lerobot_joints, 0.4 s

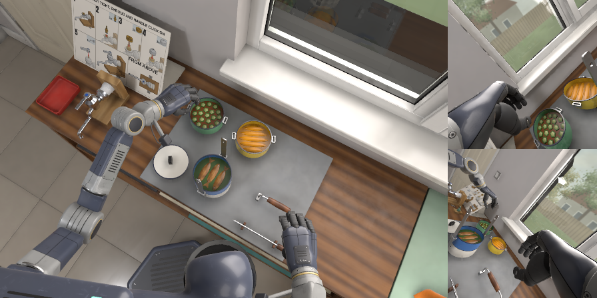R joints 6 -28 110 131 104 -102 -47, 160 -392 310, 45 -6 -89, 88 -10 46, 29, tips 15 25 124, 21 69 125, 4 69 125, -12 70 122, -27 71 109. L joints -23 47 -14 60 37 -48 -29, 589 -204 229, 22 -36 -91, -48 77 -42, 23, tips 15 -28 125, 21 -66 125, 4 -66 125, -12 -67 122, -28 -68 109. Torso joints 670. Base. Camera 100 -216 1175, 33 -7 -94, -17 -99 1
{"right_j1.pos": 6.0, "right_j2.pos": -28.2, "right_j3.pos": 109.5, "right_j4.pos": 130.8, "right_j5.pos": 104.4, "right_j6.pos": -102.3, "right_j7.pos": -47.2, "right_grip.pos": 31, "right_thumb_x.pos": 14.7, "right_thumb_y.pos": 24.7, "right_thumb_z.pos": 124.2, "right_index_x.pos": 20.8, "right_index_y.pos": 69.0, "right_index_z.pos": 125.1, "right_middle_x.pos": 3.6, "right_middle_y.pos": 69.2, "right_middle_z.pos": 125.0, "right_ring_x.pos": -12.3, "right_ring_y.pos": 69.6, "right_ring_z.pos": 121.6, "right_little_x.pos": -27.4, "right_little_y.pos": 71.4, "right_little_z.pos": 109.4, "left_j1.pos": -22.9, "left_j2.pos": 46.6, "left_j3.pos": -14.3, "left_j4.pos": 60.0, "left_j5.pos": 37.2, "left_j6.pos": -48.4, "left_j7.pos": -29.0, "left_grip.pos": 24, "left_thumb_x.pos": 15.1, "left_thumb_y.pos": -27.5, "left_thumb_z.pos": 124.5, "left_index_x.pos": 21.0, "left_index_y.pos": -65.9, "left_index_z.pos": 125.5, "left_middle_x.pos": 4.1, "left_middle_y.pos": -66.0, "left_middle_z.pos": 125.0, "left_ring_x.pos": -12.5, "left_ring_y.pos": -66.7, "left_ring_z.pos": 121.7, "left_little_x.pos": -27.8, "left_little_y.pos": -68.3, "left_little_z.pos": 109.5, "t1.pos": 670.2, "forward.pos": 0.0, "left.pos": 0.0, "turn_left.pos": 0.0}

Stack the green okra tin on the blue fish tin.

{"right_j1.pos": 5.9, "right_j2.pos": -28.2, "right_j3.pos": 109.5, "right_j4.pos": 130.7, "right_j5.pos": 104.3, "right_j6.pos": -102.3, "right_j7.pos": -47.2, "right_grip.pos": 31, "right_thumb_x.pos": 14.8, "right_thumb_y.pos": 24.6, "right_thumb_z.pos": 124.2, "right_index_x.pos": 20.8, "right_index_y.pos": 69.1, "right_index_z.pos": 125.1, "right_middle_x.pos": 3.6, "right_middle_y.pos": 69.3, "right_middle_z.pos": 125.0, "right_ring_x.pos": -12.3, "right_ring_y.pos": 68.9, "right_ring_z.pos": 121.5, "right_little_x.pos": -27.2, "right_little_y.pos": 71.0, "right_little_z.pos": 109.4, "left_j1.pos": -23.7, "left_j2.pos": 42.4, "left_j3.pos": -14.1, "left_j4.pos": 48.8, "left_j5.pos": 46.1, "left_j6.pos": -36.1, "left_j7.pos": -42.5, "left_grip.pos": 24, "left_thumb_x.pos": 15.1, "left_thumb_y.pos": -27.5, "left_thumb_z.pos": 124.6, "left_index_x.pos": 20.9, "left_index_y.pos": -65.9, "left_index_z.pos": 125.1, "left_middle_x.pos": 4.1, "left_middle_y.pos": -65.6, "left_middle_z.pos": 125.2, "left_ring_x.pos": -12.5, "left_ring_y.pos": -66.6, "left_ring_z.pos": 121.7, "left_little_x.pos": -27.7, "left_little_y.pos": -68.2, "left_little_z.pos": 109.4, "t1.pos": 670.2, "forward.pos": 0.1, "left.pos": -0.1, "turn_left.pos": 0.0}
